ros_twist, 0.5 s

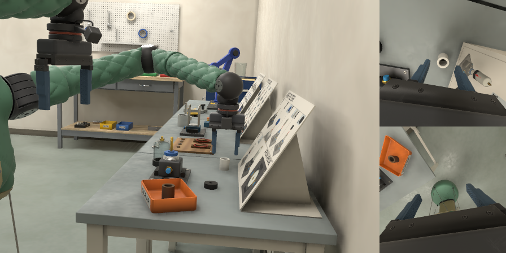R 541 -144 1061, 0 0 -100, -10 -100 0, 110. L 748 414 864, 0 0 -100, 98 20 0, 60. Camera 1039 -846 1166, -31 93 -17, 95 32 5

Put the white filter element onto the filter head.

right_twist: {linear: {x: 0.000, y: 0.000, z: 0.000}, angular: {x: 0.00, y: 0.00, z: 0.00}}
right_gripper: {position: 0.110}
left_twist: {linear: {x: -0.001, y: 0.000, z: -0.030}, angular: {x: 0.00, y: 0.00, z: 0.00}}
left_gripper: {position: 0.049}
